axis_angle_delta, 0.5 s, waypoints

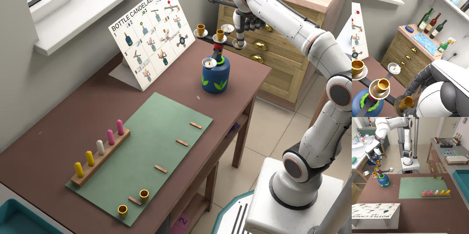R 393 -341 1059, 1 0 -100, 0 -100 0, 7, tips 13 47 177, 31 86 178, 9 63 98, -14 59 88, -31 57 79. Camera 187 834 1934, 24 -62 -75, -93 -37 1

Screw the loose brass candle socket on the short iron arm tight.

position: 0.0 0.0 0.1; gripper: 0.9; thumb: 0.9 -0.3 -0.1; index: -0.9 0.5 0.0; middle: 0.0 0.0 -0.1; ring: 0.0 0.0 0.0; little: 0.0 0.0 0.0
